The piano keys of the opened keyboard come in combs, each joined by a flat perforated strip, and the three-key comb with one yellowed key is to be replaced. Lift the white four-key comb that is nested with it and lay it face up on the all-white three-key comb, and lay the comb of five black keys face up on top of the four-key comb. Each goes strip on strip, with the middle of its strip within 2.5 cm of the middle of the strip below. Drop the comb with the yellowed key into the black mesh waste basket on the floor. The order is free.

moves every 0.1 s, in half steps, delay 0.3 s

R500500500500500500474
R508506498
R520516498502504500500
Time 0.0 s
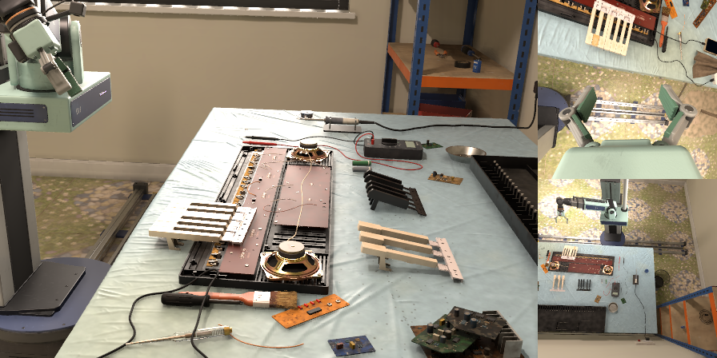C520 R410567534553583484510475404096e375527567

R542532494506506500500
R560546492510510500500
R578560490512512500500
R590570490512514502500
R598576490514514502500
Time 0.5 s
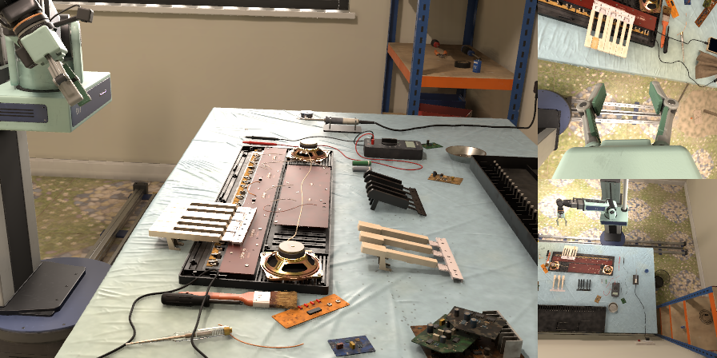C520 R414570533553583484507477403070e378529566

R600578488514514502500
R600578488514514500500
R600578488514514500500
R598580488516516500500
R596582488518518500500
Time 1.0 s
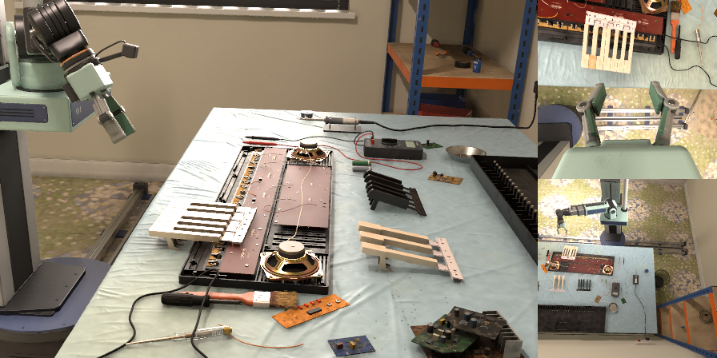C520 R437588530550586488497488401070e399543560

R588580490514516500500
R576576492510512500500
R554566494
R532554496
R514538498
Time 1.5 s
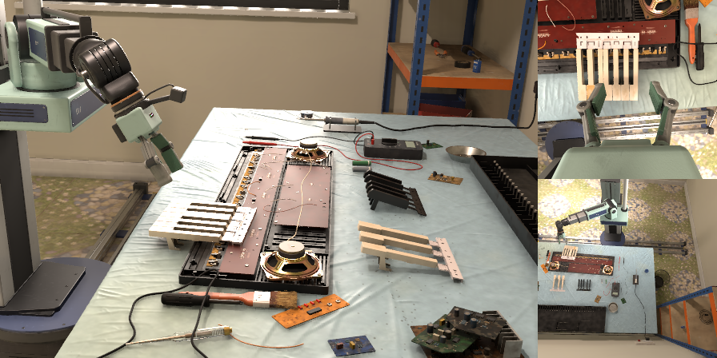C520 R455604528549587492486498401070e414554556

R504528500
R500518500
R500510500
hold
hold
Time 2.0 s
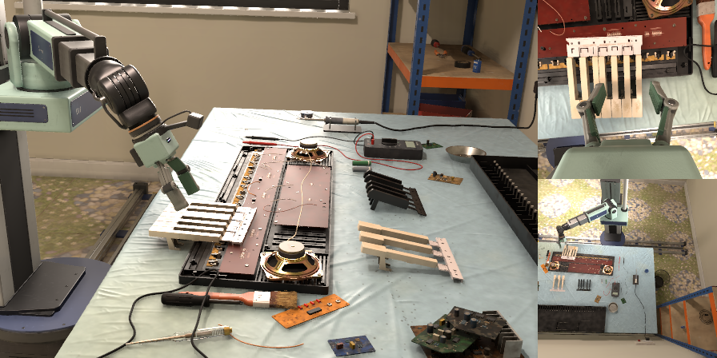C520 R461615528549587492484500401070e421564554

hold
R500514500
R502528500
R504544500
R506550500
R504546500
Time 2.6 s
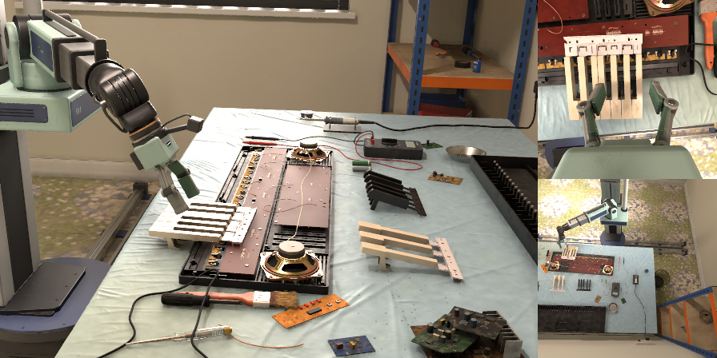C520 R461616528549587492484500401070e421565554

R502536500
R500528500500500502500
R500526500
R500524500
R500520500
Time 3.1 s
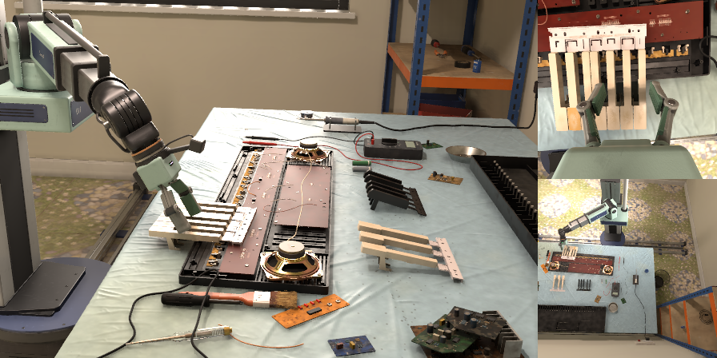C520 R462626528549587492484500401070e422573554

hold
R500506500
hold
R500500500500500500460
R500500500500500500460
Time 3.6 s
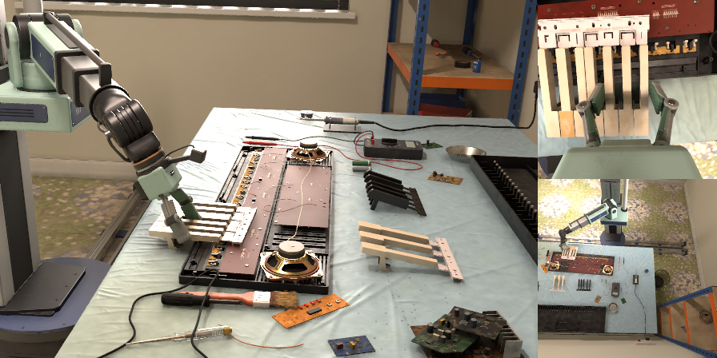C520 R462630528548587492484500401070e422577554

R500500500500500500460
R500500500500500500460
R500500500500500500490
R500500500500502500490
R500500500500502500490
hold
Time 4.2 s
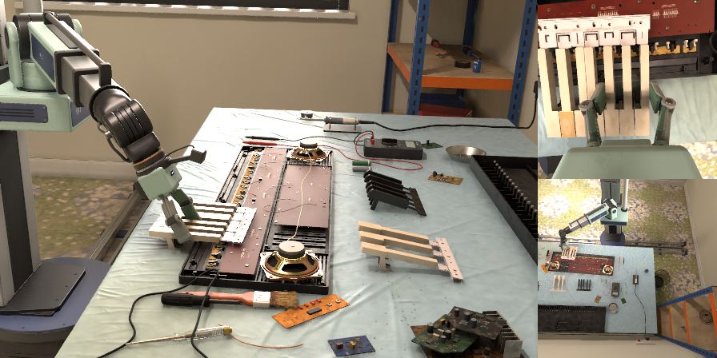C520 R462630528548587492484500401065e422577554

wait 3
R500486500
R500468500
R500452500
R500444500
R508436498
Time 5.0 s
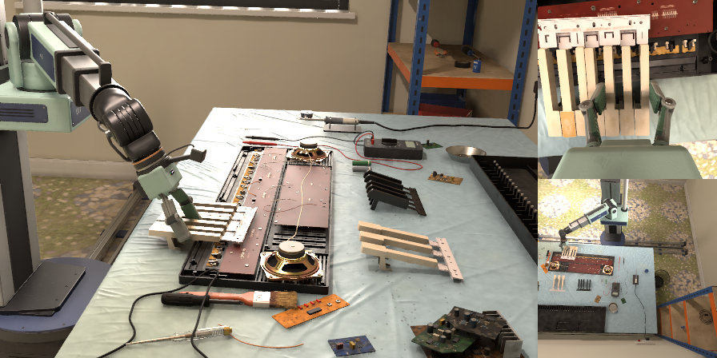C520 R462629528548587492483500401065e422577554

R520430496
R552432486502498502500
R586442478502496504500
R614462470502496506500
R626482468500496506500
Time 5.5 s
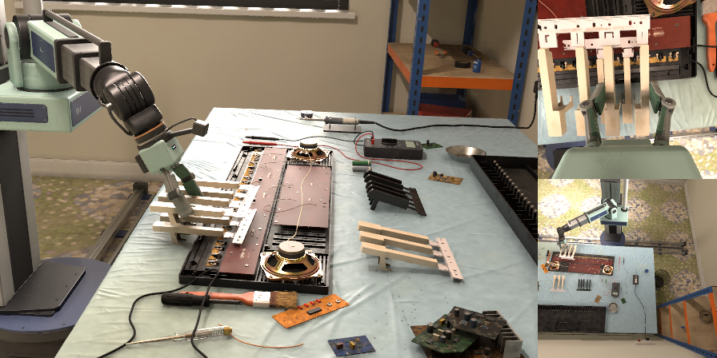C520 R464615527548587491483500401065e423566554

R630494466500496506500
R632500466500496506500
R630500466
R630500466500496504500
R630500468500496506500
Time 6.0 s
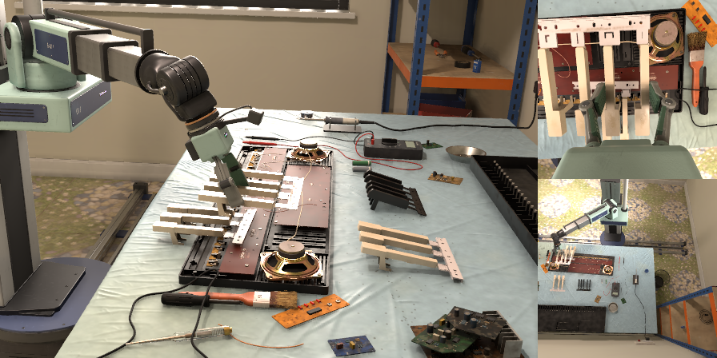C520 R489609521544590494486500401065e446559545

R632500466502496506500
R632502466502498506500
R632500466502496506500
R630500466500496506500
R630500466500496506500
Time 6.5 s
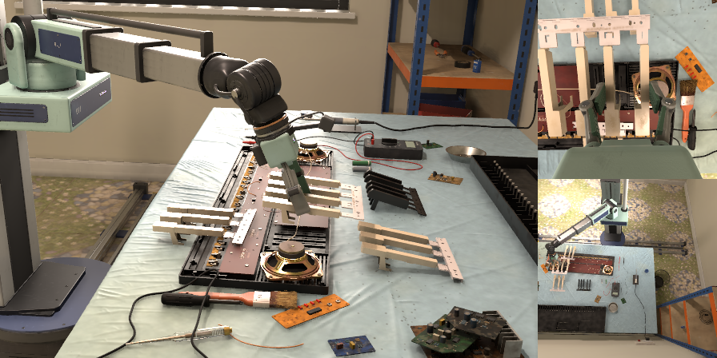C520 R518609513540592495489500401065e476558535

R630502466500498506500
R628506468500496506500
R618518470500496506500
R600530474
R566540482500498502500
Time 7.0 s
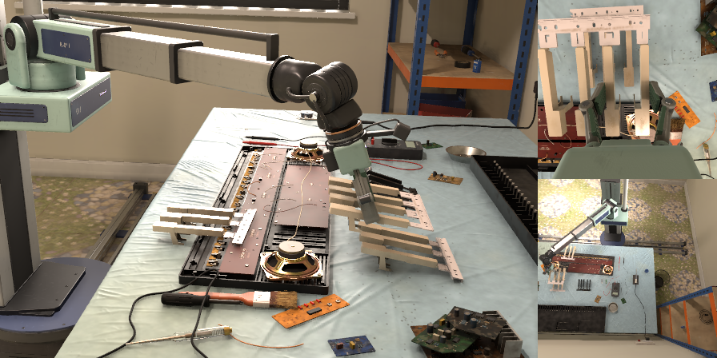C520 R547610506535594497491500400065e506557526

R530544490
R506538498
R498528500
R498516500
hold
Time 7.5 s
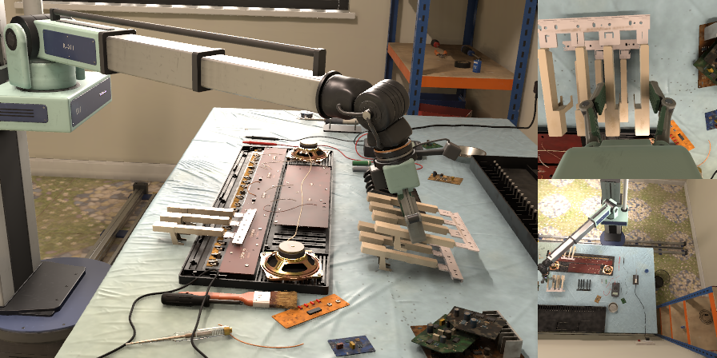C520 R563617501533594498493500400065e526562519

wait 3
R498500502
R496502504
R494502508500502500500
R492504510
R492504510
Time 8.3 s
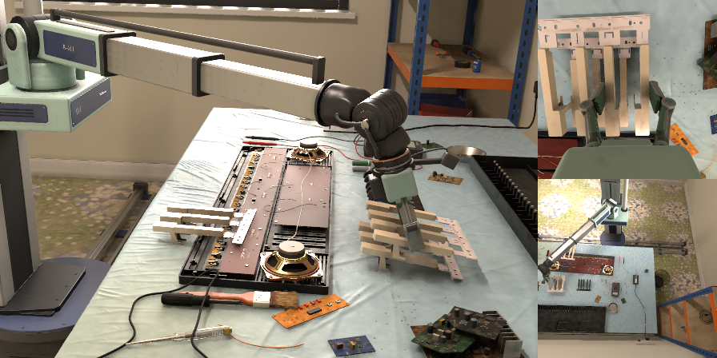C520 R563620501533594498493500400065e526566519

R492506508502502502500
R492508506
R494510504
R496512502
R498512502
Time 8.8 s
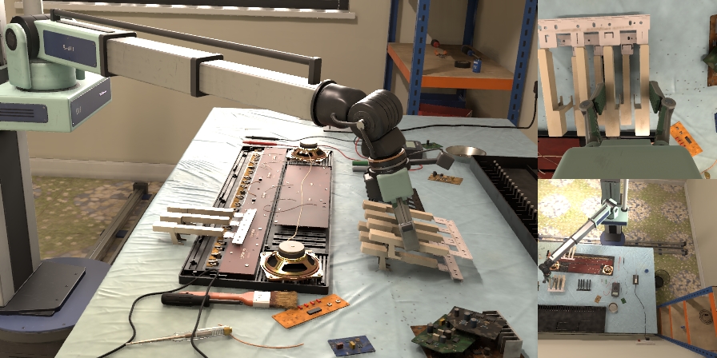C520 R561621503533594497492500400065e524566521

R498512500
R498512500
R496514500
R496514500
R498512500
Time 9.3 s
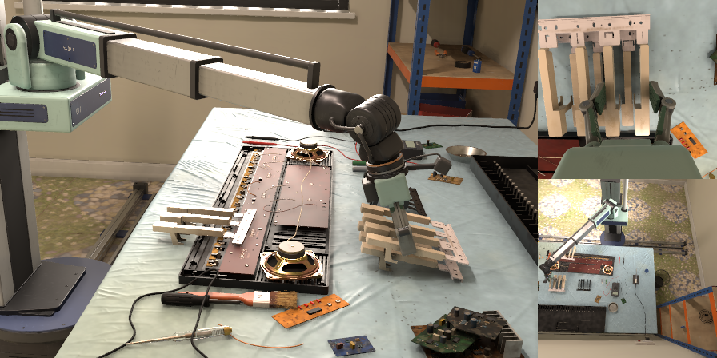C520 R561623504532595498492500400065e524569522

R498512500
R498512500
R498512500
R498512500
R498512500
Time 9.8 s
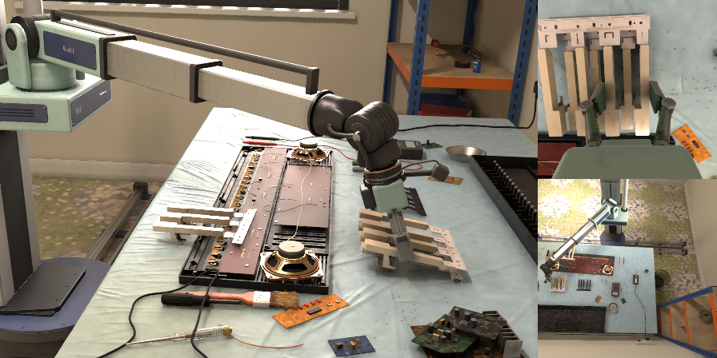C520 R560626504532595498492501400065e523571522

R498512500
R498512500
R498510500
hold
hold
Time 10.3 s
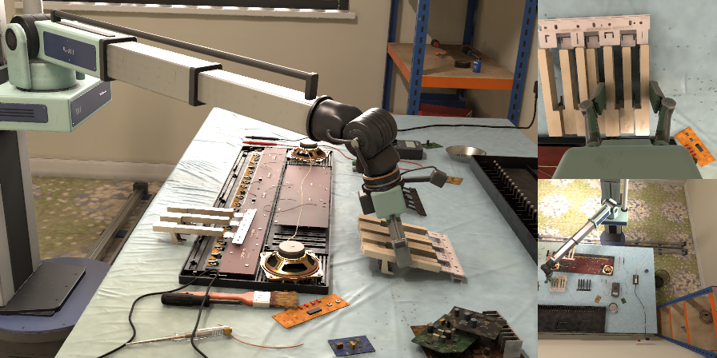C520 R559629504532595498492500400065e523574522

hold
R498502502500500500514
R500502502500500500505
hold
R500500500
hold
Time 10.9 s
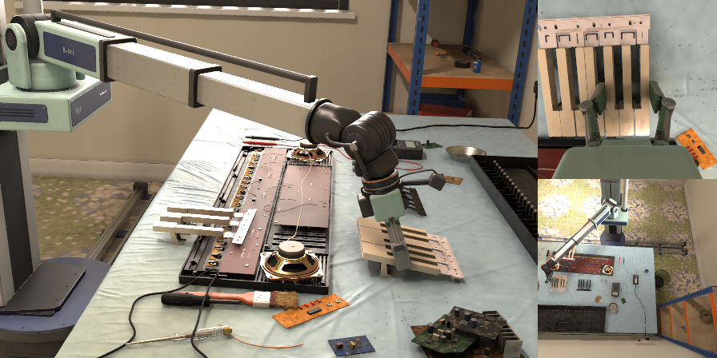C520 R559630504532595498492500400065e522575522

hold
hold
hold
R504484500
R506464500
R510444500
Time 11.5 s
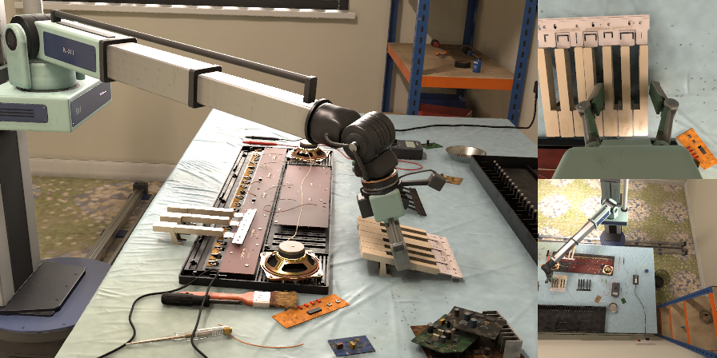C520 R559631504532595498492500400070e522575522

R514434506500500500509
R522426530
R526428560
R528444592500502498500
R528466614
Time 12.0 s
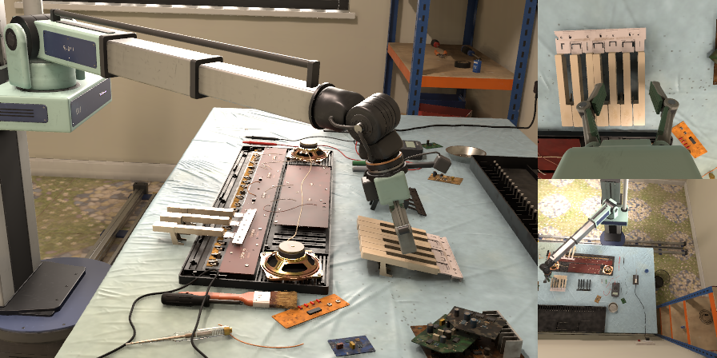C520 R561621504532595498492500400070e523568522

R528488628500502498500
R528494632500502498500
R526496632
R526498630500502496500
R526498630
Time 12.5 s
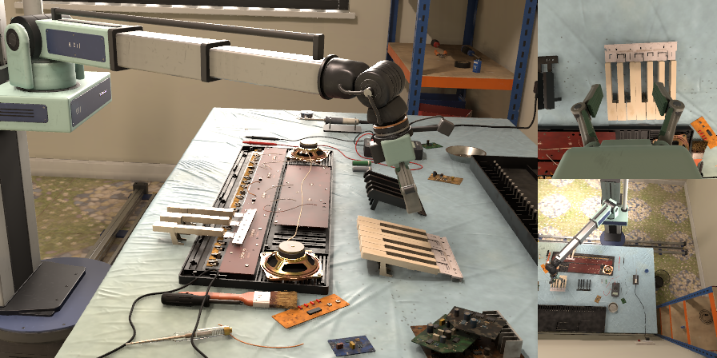C520 R567612527533594497491500400079e528558540

R526500632
R526502632500500498500
R524506630500502498500
R518518620500502498500
R510528604
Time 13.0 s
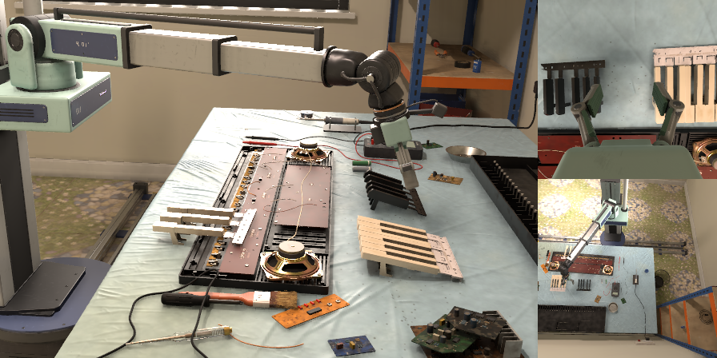C520 R573611555535594497489500401079e531558567

R502536572500500498500
R496538540
R494534518
R494526506
R496516502
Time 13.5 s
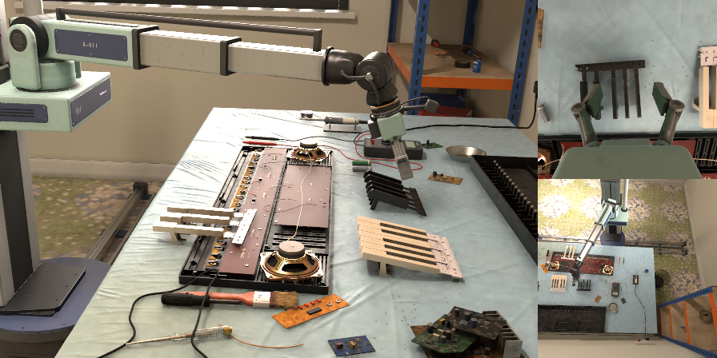C520 R576616578536593496489500401079e532562590

hold
hold
hold
hold
R492510498500496500500
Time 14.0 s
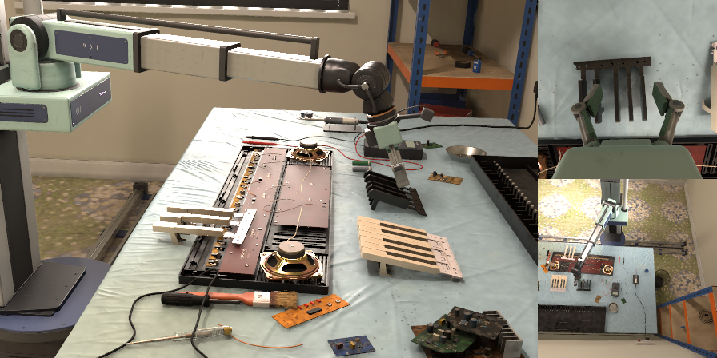C520 R575621579536593496489500401079e531567592

R484522496500494500500
R482532496500494500500
R484534498
R488530500
R492526500
hold
R498508500
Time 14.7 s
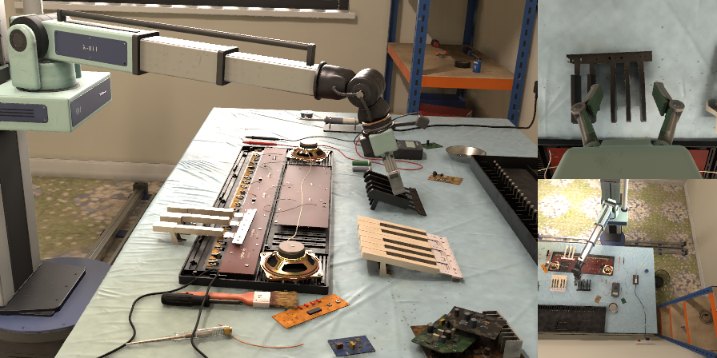C520 R572625579536593497492500400079e528571591

hold
R498500500500500500460
R500500500500500500460
R500500500500500500460
hold
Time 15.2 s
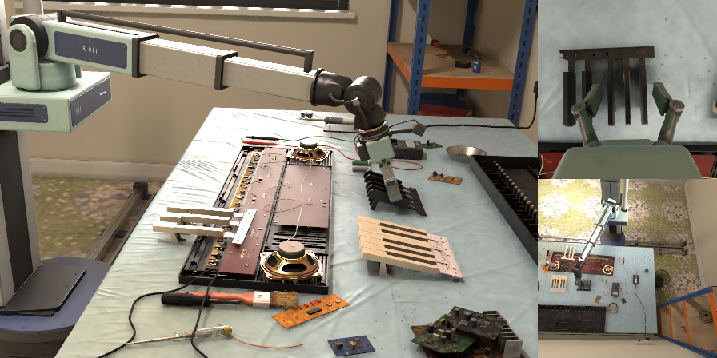C520 R571629579536593497492500400079e527574591

R500500500500500500460
R500502500500500500490
R500502500500500500490
R500502500500500500490
hold
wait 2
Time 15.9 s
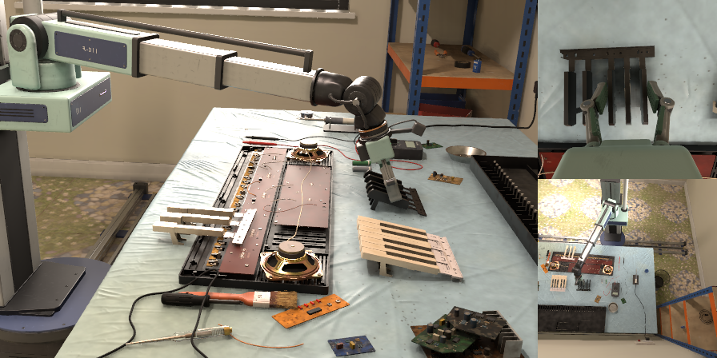C520 R571629579537593497492500400062e527574591

hold
R500484500
R500464496
R500434484
R500418466
R502420436500500498500
R500436406
R500460382500500496500
R498480372500500494500
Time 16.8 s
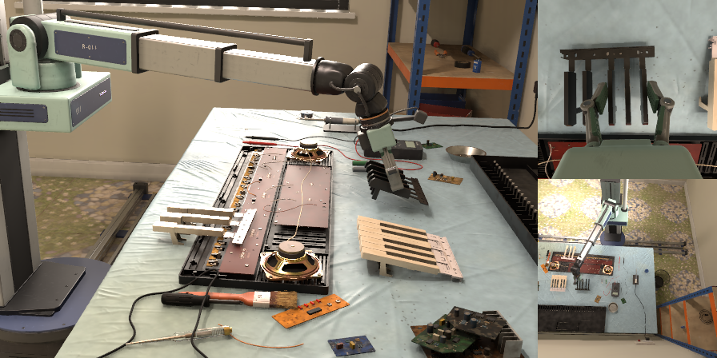C520 R571620576537593497492500400062e527566589

R500494368
R498498366498502494500
R500500368
R498498366500502496500
R498500366500500496500
